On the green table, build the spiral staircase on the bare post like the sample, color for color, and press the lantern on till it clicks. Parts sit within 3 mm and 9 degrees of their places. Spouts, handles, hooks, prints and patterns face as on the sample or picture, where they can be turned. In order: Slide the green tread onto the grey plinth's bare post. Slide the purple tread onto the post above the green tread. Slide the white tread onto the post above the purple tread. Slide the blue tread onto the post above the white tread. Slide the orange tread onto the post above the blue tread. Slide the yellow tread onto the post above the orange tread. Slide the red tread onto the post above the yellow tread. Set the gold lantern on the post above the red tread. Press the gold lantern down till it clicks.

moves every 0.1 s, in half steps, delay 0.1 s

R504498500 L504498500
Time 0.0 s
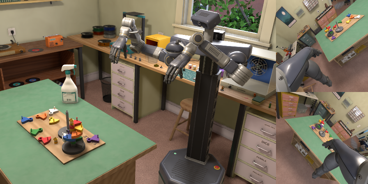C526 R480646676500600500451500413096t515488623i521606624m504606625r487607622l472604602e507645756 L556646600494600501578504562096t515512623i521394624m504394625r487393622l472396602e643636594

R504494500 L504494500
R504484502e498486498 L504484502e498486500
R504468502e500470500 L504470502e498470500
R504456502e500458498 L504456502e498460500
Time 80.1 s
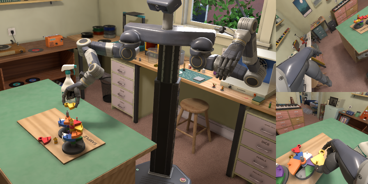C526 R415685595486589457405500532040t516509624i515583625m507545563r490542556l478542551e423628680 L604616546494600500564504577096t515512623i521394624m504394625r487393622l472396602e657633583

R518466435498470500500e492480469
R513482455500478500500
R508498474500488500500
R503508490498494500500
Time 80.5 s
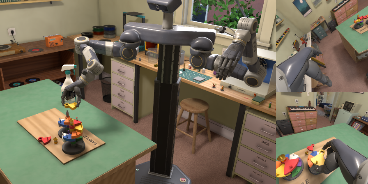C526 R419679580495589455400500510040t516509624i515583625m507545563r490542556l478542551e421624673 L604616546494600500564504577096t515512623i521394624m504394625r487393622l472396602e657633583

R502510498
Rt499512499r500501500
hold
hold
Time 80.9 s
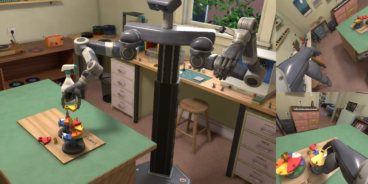C526 R419680579497589455400500507040t515509624i515583625m507545563r490543556l478542551e421625673 L604616546494600500564504577096t515512623i521394624m504394625r487393622l472396602e657633584

R500506502
R500514500
R502518500
R502518502
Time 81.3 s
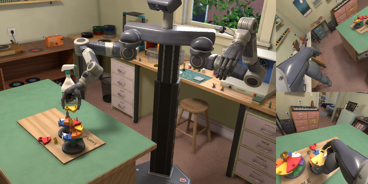C526 R419682578497589455400500507040t514509624i515583625m507545563r490543556l478542551e421627672 L604616546494600500564504577096t515512623i521394624m504394625r487393622l472396602e657633584

R500522502
R500524502t501512500e500510492
R502530502e500514492
R502534502e500518492
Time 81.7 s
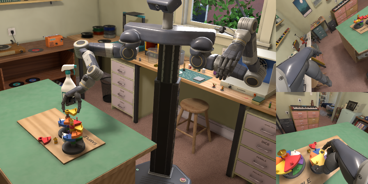C526 R419687578497589455400500507040t514509624i515583625m507545563r490543556l478542551e421629672 L604616546494600500564504577096t515512623i521394624m504394625r487393622l472396602e657633584

R502526502
R502512502t501509500i501491500
R502504502t500503500i500497500
Rt500499500i500501500
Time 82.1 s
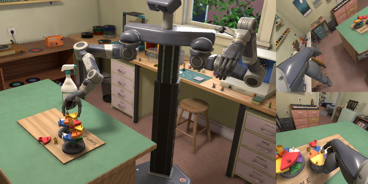C526 R419693578497589455400500507040t515509624i514583625m507545563r490543556l478542551e421632671 L604616546494600500564504577096t515512623i521394624m504394625r487393622l472396602e657633583

R500500502t500497500i500502500
Rt500496500i500503500
R500500502t500495500i500504500
Rt500495500i500507500m500499505r500498503l500499504
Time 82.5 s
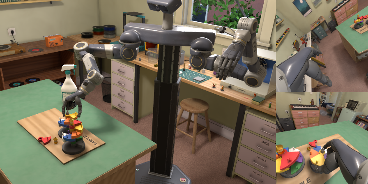C526 R419693578497589455400500507044t515506625i514586625m507545563r490543556l478542551e421632671 L604616546494600500564504577096t515512623i521394624m504394625r487393622l472396602e657633583

R500498502500502500500m500499506r500499503l500499503
Rm500500506r500498507l501498506
R502488508m500500506r500500504l501499503
R501474514m500500505r500499503
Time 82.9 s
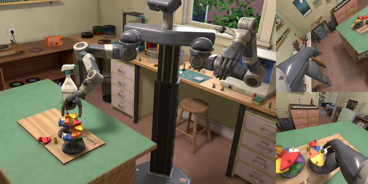C526 R419693578496589455400500508051t515502625i514593625m507544568r490542560l478540554e421633671 L604616546494600500564504577096t515512623i521394624m504394625r487393622l472396602e657633583

R503456524m500499504r500500502l500500502e502468526
R502444530500498500500r500500502e506460534
R496446528500496500500r500500502e512462537
R489460517500492500500r500500502l501500502
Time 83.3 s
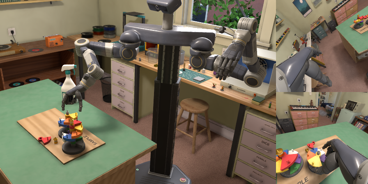C526 R419684583497589455400500508051t515502625i514593625m507543574r490541564l478539558e422627677 L604616546494600500564504577096t515512623i521394624m504394625r487393622l472396602e657633583

R472478500500482500500
R457492487498474498500t500502500i500497500r500499502
R447498481498470498500t500511500i500488500r500499501
R441498479498466500500e509488519
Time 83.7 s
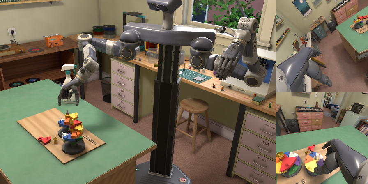C526 R415679584501589455400500498051t515502625i514593625m507543574r490541565l479539559e425622684 L604616546494600500564504577096t515512623i521394624m504394625r487393622l472396602e657633583

R437498478498462500500t500511500i500488500e506482508
R437500476498462500500t500510500i500489500e500484498
R441502477496464500500t500509500i500495500e495494486
R443506479496466500500t500502500i500495500e491506479
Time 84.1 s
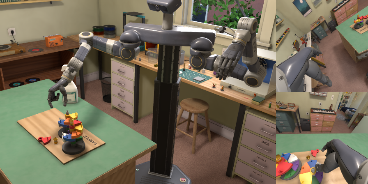C526 R401679578516588456405501468031t515514625i514578625m507543574r490540566l479539559e426619686 L604616546494600500564504577096t515512623i521394624m504394625r487393622l472396602e657633583

R443524479498466500500t500501499i501495499r500500499
R441544477498466502500t500501500i500498500r500500499
R439562474498464502500t501503500i501498500
R439574474498464500500t501507499i501495499m500500499r500500499l500500499
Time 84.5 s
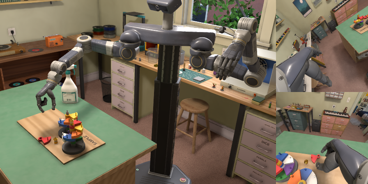C526 R388684572527588460417501445024t515519624i515572625m507543574r490540566l479539559e423627681 L604616546494600500564504577096t515512623i521394624m504394625r487393622l472396602e657633583

R445576477498466500500t500501500i500499500m500500501r500500501l500499500
R451572481498470502500i500501500
R467558486498478502500r500500501l500500501
R487544489500486502500
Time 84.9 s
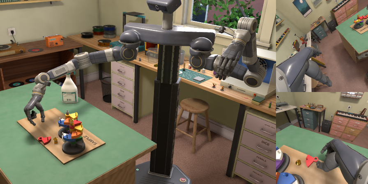C526 R376700567538586467433501425020t515522624i515571625m507543574r490540566l479539559e423648664 L603616546494600500564504577096t515512623i521394624m504394625r487393622l472396602e657633583

R498526494
R502512498
R502504502
R502500502500500500500
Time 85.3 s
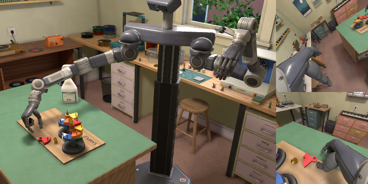C526 R375707565540587469438500421022t515521624i515572625m507543575r490540566l478539560e424651656 L604616546494600500564504577096t515512623i521394624m504394625r487393622l472396602e657633583

hold
hold
R504506498
R508514496
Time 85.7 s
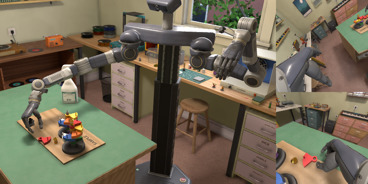C526 R375708565540587469438500421022t515521624i515572625m507543575r490540566l478539560e424652656 L604616546494600500564504577096t515512623i521394624m504394625r487393622l472396602e657633583

R517528491e504510492
R521540487e507516490
R519540487e507516486
R515530489t500505500i500497500e509516488
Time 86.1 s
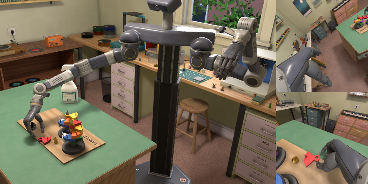C526 R378714563540587470438500421022t515521624i515572625m507543575r490540566l478539560e425654655 L604616546494600500564504577096t515512623i521394624m504394625r487393622l472396602e657633583

R510516495t500506500i500496500e504510492
R506508500
Rt500505500i500496500
Rt500504500i500496500
